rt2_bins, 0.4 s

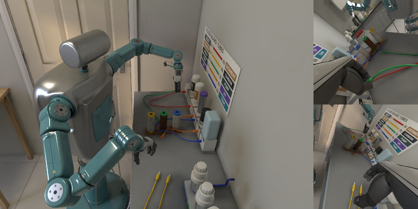R 421 -192 185, 0 -1 -100, 42 91 -1, 58, tips 15 10 124, 21 83 125, 4 83 125. L 436 470 138, 8 2 -100, -31 95 -1, 8, tips 15 -35 124, 20 -58 125, 4 -58 125. Base. Camera 625 -810 928, -20 79 -58, 96 27 3

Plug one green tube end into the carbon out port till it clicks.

0 128 128 128 128 128 128 100 128 128 128 128 128 128 128 128 128 147 139 71 128 131 129 255 128 128 128 128 128 128 128 128 128 128 128 128
